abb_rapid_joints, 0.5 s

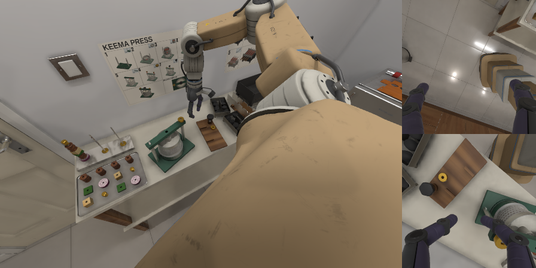R joints 115 62 -131 97 -70 9 26, 357 -466 191, 0 1 -100, -12 99 1, 36, tips 0 -27 146, 0 26 147. L joints -23 140 16 110 -56 36 -130, 346 417 345, 0 0 -100, 0 -100 0, 126, tips 0 75 146, 0 -74 147. Torso joints 647. Base. Head -56 52. Camera 57 -63 660, 34 -51 -79, -83 -56 0
T_ROB_R: MoveAbsJ [115.0,61.8,-130.8,97.4,-70.0,9.4,25.9], vmax, fine, tool0;
T_ROB_R: g_MoveTo 36.4;
T_ROB_R: Set_thumb [0.0,-26.6,146.1];
T_ROB_R: Set_index [0.0,26.3,146.7];
T_ROB_L: MoveAbsJ [-23.2,140.4,16.2,110.2,-56.3,36.1,-130.4], vmax, fine, tool0;
T_ROB_L: g_MoveTo 126.1;
T_ROB_L: Set_thumb [0.0,74.6,146.0];
T_ROB_L: Set_index [0.0,-74.1,146.5];
Set_torso [647.3];
Set_base [0.0,0.0,0.0];
Set_head [-56.2,51.7];

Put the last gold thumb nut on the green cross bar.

T_ROB_R: MoveAbsJ [105.7,71.1,-127.3,91.7,-67.0,4.4,-46.5], vmax, fine, tool0;
T_ROB_R: g_MoveTo 37.4;
T_ROB_R: Set_index [0.0,27.1,146.7];
T_ROB_L: MoveAbsJ [-23.4,140.3,16.3,110.2,-56.2,35.9,-130.3], vmax, fine, tool0;
Set_torso [648.3];
